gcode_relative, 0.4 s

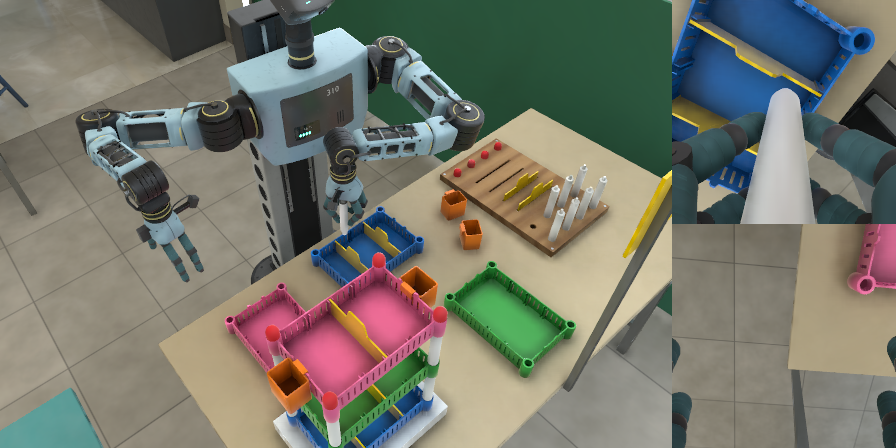R 232 -451 201, 0 0 -100, 98 22 0, 112, tips 19 -66 131, 19 66 131, -19 66 131, -19 -66 131. L 288 -39 135, -1 3 -100, -79 -61 -1, 14, tips 19 15 131, 19 -15 131, -19 -6 128, -19 7 127. Base. Camera 1115 -521 1144, -59 32 -74, 52 85 -5

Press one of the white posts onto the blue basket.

T1 G91 G1 X-0.1 Y-0.4 Z-0.1
T2 G91 G1 X-20.3 Y-47.5 Z-38.7 A0.0 B-0.4 C-9.6 S0.0
